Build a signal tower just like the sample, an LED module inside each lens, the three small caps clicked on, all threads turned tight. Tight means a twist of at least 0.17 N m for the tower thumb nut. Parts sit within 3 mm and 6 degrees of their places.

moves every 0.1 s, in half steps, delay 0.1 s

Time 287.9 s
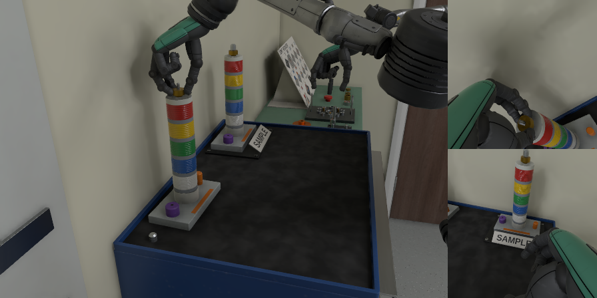C524 R564570511479587454409500540039t515509625i515584626m506544574r490540566l479539559e679531547 L475548429500600500597500476015t517467623i525438625m505437624r490457556l478458551e559524369

hold
L500500498500502500500
hold
hold
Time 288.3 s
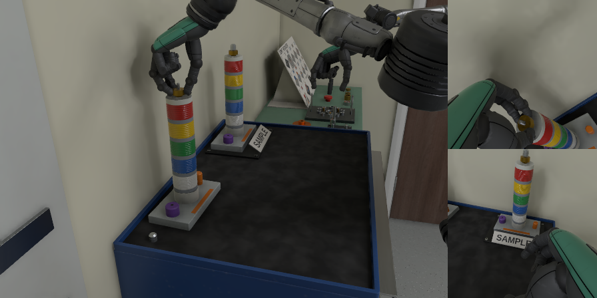C524 R564570511479587454409500540039t515509625i515584626m506544574r490540566l479539559e679531547 L475548429500600500596500473014t517467623i525438625m505437624r490457556l478458551e559525368

L498500498500510500500
L498500498500520500500t496472488m501513495
L498500498500524500500
L498500498500522500500
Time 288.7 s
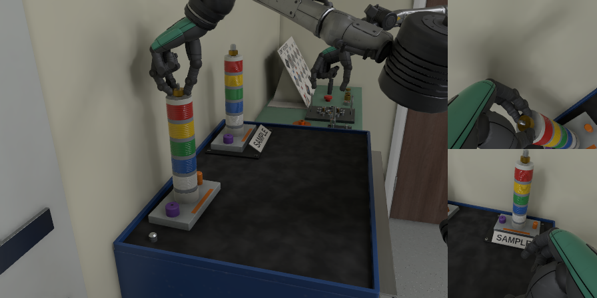C524 R564570511479587454409500540039t515509625i515584626m506544574r490540566l479539559e679531547 L475548429500600500593500464015t517467623i525438625m505437625r490457556l478458551e559525368

L498500498500514500500
hold
hold
L498500498502514500500
